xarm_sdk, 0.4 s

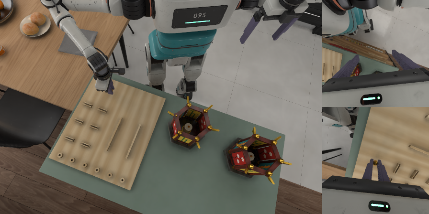R 242 -407 874, 0 0 -100, 95 -30 0, 17. L 241 236 1183, 0 0 -100, 0 100 0, 128. Base. Camera 674 -260 1772, -32 10 -94, 16 99 5
right.set_servo_cartesian([242.3, -407.5, 873.8, 179.9, 0.0, 72.7])
right.set_gripper_position(111)
left.set_servo_cartesian([241.2, 236.1, 1183.0, 180.0, 0.0, -180.0])
left.set_gripper_position(850)
base.move(0.0, 0.0, 0.0)

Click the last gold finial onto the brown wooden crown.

right.set_servo_cartesian([293.0, -342.9, 923.1, 180.1, 0.0, 72.7])
right.set_gripper_position(0)
left.set_servo_cartesian([241.5, 236.2, 1182.9, 180.0, 0.0, -180.0])
